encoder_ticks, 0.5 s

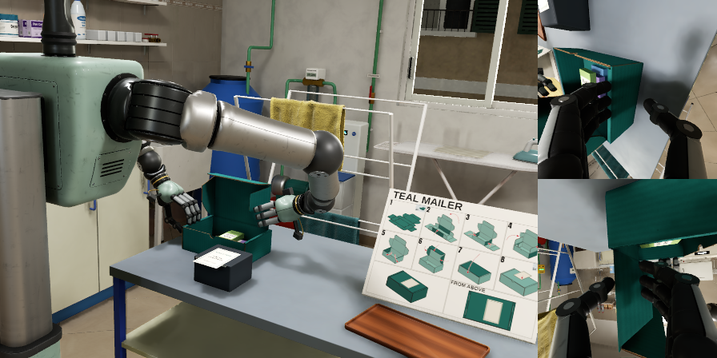R joints 73 43 -106 67 -6 41 -27, 682 -151 126, 27 86 -44, -95 30 0, 35, tips 0 -28 144, 23 25 146, 0 25 147, -23 27 146. L joints 67 34 -83 66 -57 21 29, 610 99 68, -1 -65 -76, 2 76 -65, 45, tips 0 33 145, 23 -30 146, 0 -31 147, -23 -30 146. Torso joints 838. Base. Camera -708 -869 639, 86 44 -25, 47 -88 5
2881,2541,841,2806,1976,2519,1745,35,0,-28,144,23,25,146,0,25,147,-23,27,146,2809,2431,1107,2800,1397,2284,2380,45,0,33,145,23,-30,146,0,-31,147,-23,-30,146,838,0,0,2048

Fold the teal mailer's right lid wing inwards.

2879,2528,844,2803,1974,2507,1749,26,0,-27,145,23,16,146,0,16,147,-23,27,146,2806,2420,1095,2786,1395,2269,2380,31,0,32,145,23,-22,146,0,-21,146,-23,-22,146,837,0,0,2048
